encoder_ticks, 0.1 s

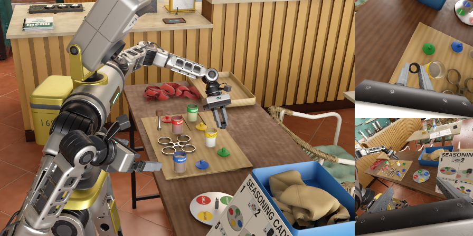R joints -20 49 75 142 -51 92 -9, 234 -266 370, 47 74 -48, 80 -59 -11, 110. L joints 60 80 -80 74 127 -58 100, 444 463 89, 31 -47 -82, -84 -55 0, 24. Torso joints 482. Base. Camera 416 -1182 949, -9 89 -46, 99 11 2
1823,2604,2900,3666,1472,3095,1942,110,2729,2957,1132,2890,3498,1390,3184,24,482,0,0,2048

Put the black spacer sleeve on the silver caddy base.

1822,2603,2900,3666,1471,3095,1941,110,2762,2966,1123,2995,3448,1401,3259,0,483,0,0,2048
